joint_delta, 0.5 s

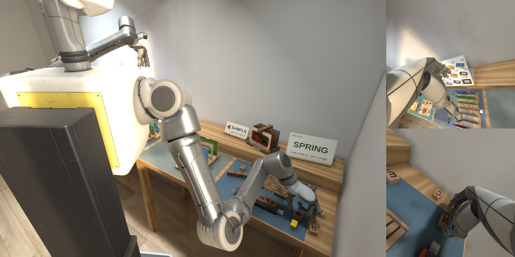R joints -25 21 32 107 -8 -93 84, 144 -710 45, -2 -2 -100, -44 -90 3, 46, tips 13 19 134, 26 82 135, 7 82 135, -11 44 72. L joints 85 40 -51 103 60 -102 72, 689 56 523, 0 0 -100, -100 0 0, 104, tips 9 10 133, 25 -112 135, 6 -113 135, -11 -113 131. Torso joints 840. Base. Camera -435 -365 701, 88 11 -45, 11 -99 -3

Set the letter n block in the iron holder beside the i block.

R504489491467486535512484t502507500i500490500m500490500r500500499 B500500500
